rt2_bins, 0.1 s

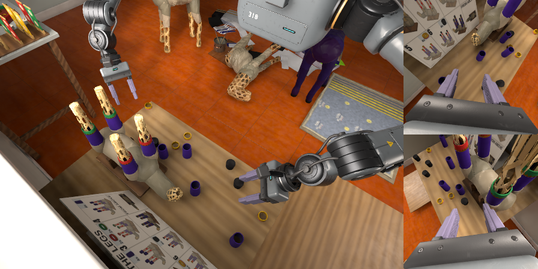R 516 -306 218, 25 57 -78, 92 -40 0, 56. L 540 223 225, 30 -51 -80, -86 -52 1, 56. Base. Camera 810 251 838, -46 -32 -83, -62 79 3

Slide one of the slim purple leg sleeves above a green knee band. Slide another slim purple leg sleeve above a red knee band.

0 119 142 122 129 125 123 104 134 132 120 128 128 128 102 128 128 128
